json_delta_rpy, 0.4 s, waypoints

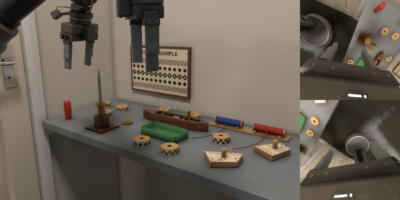R 452 61 300, 0 0 -100, 0 -100 0, 110. L 337 462 251, -13 13 -98, 71 70 0, 74. Base. Camera 330 -474 366, 23 94 -25, 97 -24 -2

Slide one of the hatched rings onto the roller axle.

{"right": {"position": {"x": 0.3, "y": 0.3, "z": -0.2}}, "left": {"position": {"x": 120.0, "y": 20.1, "z": -46.3}, "rotation": {"roll": 4.4, "pitch": 4.0, "yaw": -25.5}}}
